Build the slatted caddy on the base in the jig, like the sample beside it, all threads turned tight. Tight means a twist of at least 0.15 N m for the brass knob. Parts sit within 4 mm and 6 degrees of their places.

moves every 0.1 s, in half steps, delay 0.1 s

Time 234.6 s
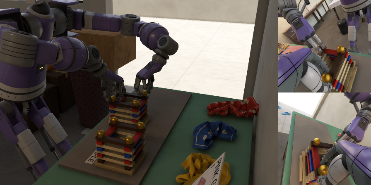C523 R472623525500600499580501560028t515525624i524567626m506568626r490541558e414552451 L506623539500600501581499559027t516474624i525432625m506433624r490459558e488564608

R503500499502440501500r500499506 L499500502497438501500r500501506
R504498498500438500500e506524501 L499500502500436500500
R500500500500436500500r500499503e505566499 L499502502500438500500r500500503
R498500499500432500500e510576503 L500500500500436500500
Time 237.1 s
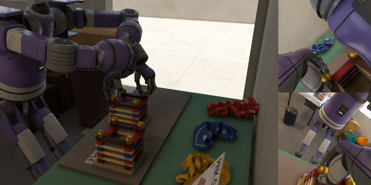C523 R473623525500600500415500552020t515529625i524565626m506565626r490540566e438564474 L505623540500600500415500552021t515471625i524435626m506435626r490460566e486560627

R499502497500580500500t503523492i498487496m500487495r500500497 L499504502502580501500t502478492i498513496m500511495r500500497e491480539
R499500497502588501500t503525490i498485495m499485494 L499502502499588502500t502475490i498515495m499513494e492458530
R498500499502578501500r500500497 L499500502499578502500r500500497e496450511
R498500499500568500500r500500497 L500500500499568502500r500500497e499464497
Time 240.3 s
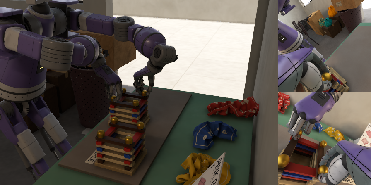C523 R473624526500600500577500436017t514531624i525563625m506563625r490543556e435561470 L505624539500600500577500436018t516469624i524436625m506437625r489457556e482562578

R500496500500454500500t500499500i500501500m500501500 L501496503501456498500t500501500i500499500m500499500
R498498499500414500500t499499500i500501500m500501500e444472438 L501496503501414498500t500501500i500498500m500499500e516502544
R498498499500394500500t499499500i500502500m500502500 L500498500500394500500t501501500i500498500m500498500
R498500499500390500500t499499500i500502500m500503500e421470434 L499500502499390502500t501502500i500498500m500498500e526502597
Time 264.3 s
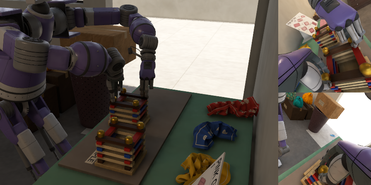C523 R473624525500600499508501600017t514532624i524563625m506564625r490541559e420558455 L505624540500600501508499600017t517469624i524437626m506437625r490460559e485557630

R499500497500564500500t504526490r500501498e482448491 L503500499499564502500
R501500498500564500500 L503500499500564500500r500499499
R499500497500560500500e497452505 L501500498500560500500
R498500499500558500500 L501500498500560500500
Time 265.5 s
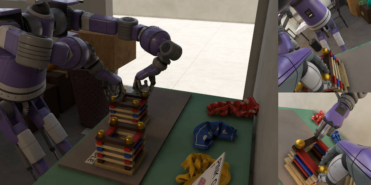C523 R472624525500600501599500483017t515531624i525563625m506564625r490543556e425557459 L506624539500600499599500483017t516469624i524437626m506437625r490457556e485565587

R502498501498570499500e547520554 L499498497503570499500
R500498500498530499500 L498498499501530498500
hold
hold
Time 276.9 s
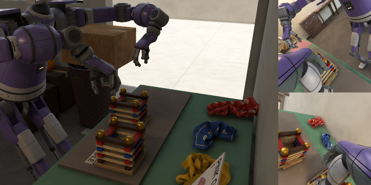C523 R469601491500600500599500514040t515519624i523575626m506574625r490540566e384553441 L502601577500600500566500575040t515481624i524426626m506426625r490460566e477555650

done
